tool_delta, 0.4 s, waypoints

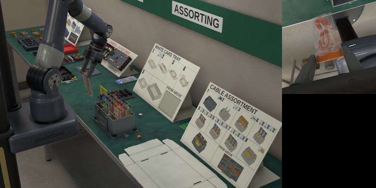R -270 758 1785, -40 88 -25, 54 1 -84, 55. Base. Camera 1000, 0 44 90, 100 0 0

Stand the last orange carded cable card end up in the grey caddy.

R542573490498472500497 B500500500
